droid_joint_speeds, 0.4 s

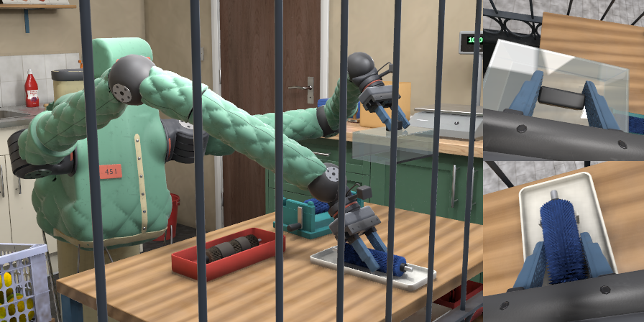R joints 120 -12 -140 69 -82 31 69, 986 269 25, 65 19 -73, 28 -96 0, 44. L joints 62 91 -34 118 -103 80 36, 654 617 252, 68 11 -72, 16 -99 0, 52. Torso joints 462. Base. Camera 2033 -665 522, -85 49 -20, 50 87 -1

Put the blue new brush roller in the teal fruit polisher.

[-0.03, 0.09, 0.17, 0.00, -0.10, 0.14, -0.05, 0.70, 0.00, 0.00, 0.00, 0.00, 0.00, -0.01, 0.00, 0.62, 0.003, 0.000, 0.000, 0.000]
